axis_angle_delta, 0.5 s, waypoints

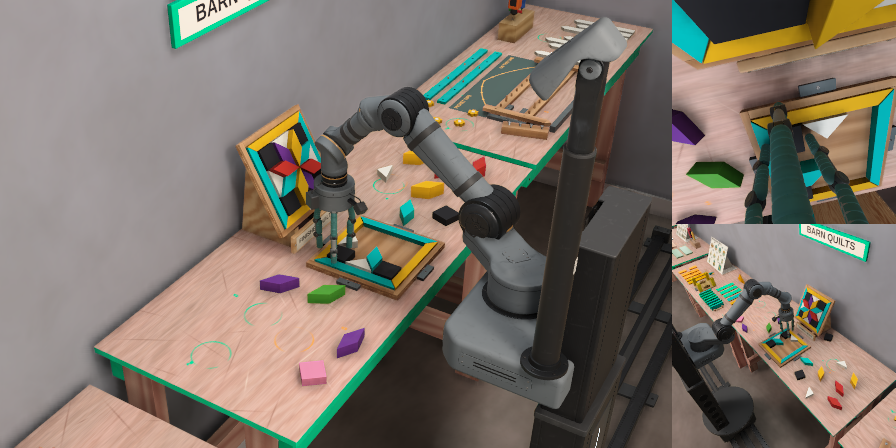R 598 -134 37, 0 0 -100, 51 -86 0, 71. Base. Camera -412 1478 1377, 44 -71 -55, -85 -53 0

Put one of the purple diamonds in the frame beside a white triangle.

position: 0.1 0.5 1.6; rotation: 0.65 -0.72 -0.26 0.1
base: 0.0 0.0 0.0
